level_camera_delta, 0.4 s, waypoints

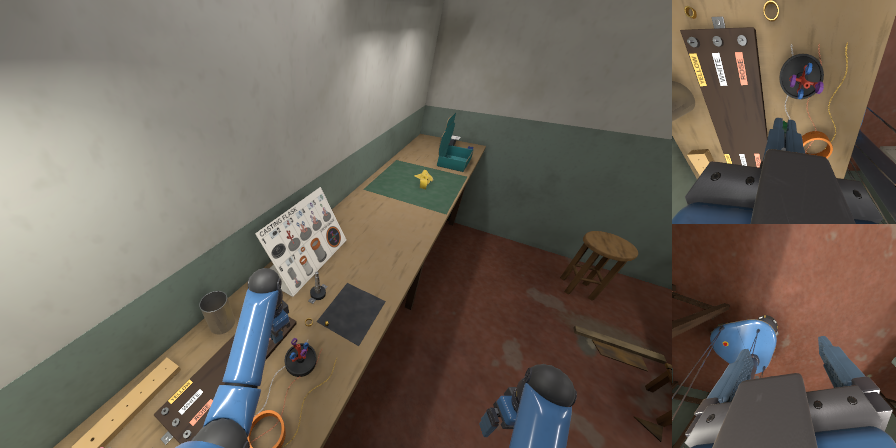R 408 790 244, 0 100 0, 100 0 -2, 94. L -173 743 457, 0 100 0, 71 0 -70, 6. Base. Camera 911, 0 60 80, 100 0 0

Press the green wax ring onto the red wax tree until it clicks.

R500500500 L556526513500505500494 B500500500
